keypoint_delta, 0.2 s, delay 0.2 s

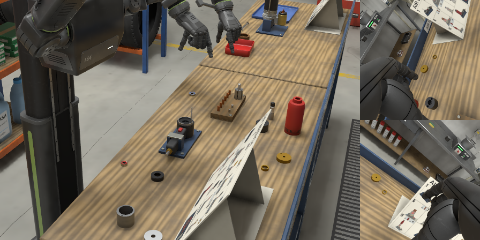R 67 554 1406, 0 100 0, 87 0 -49, 61, tips 13 -11 103, 13 89 104, 5 37 62, -9 33 56, -18 33 50. L 180 630 1661, -2 100 2, -45 -2 89, 60, tips 13 11 103, 13 -88 104, 5 -36 62, -8 -33 55, -18 -33 50. Base. Camera 920, 2 49 87, 100 -4 0

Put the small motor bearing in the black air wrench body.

R500500500503500498495500502t500500500i500500500m500499500r500500501l500500500 L472613492514511472483485452t500500500i500499500m500500500r500500500l500500500 B500500500
